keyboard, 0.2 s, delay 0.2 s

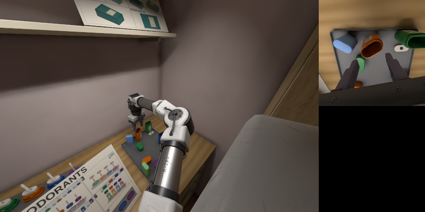R -150 517 576, 0 100 1, 57 -1 82, 56. Base. Head -42 31. Camera 651, 0 51 86, 100 0 0

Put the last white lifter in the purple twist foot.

> d26 f4 w20 e2
